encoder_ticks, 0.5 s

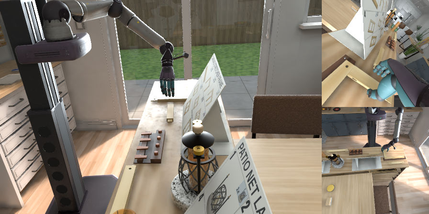R joints -54 91 -50 74 29 52 109, 542 87 50, 3 -2 -100, -7 -100 2, 52, tips 15 13 124, 21 80 126, 4 81 126, -13 81 121, -28 83 109. Torso joints 917. Base. Camera 518 -1178 552, -3 91 -42, 100 0 -7
1436,3086,1482,2893,2383,2636,3293,52,15,13,124,21,80,126,4,81,126,-13,81,121,-28,83,109,917,0,0,2048

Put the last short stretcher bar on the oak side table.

1415,3030,1477,2924,2324,2533,3145,52,15,13,124,21,80,126,4,81,125,-13,81,122,-28,83,109,917,0,0,2048
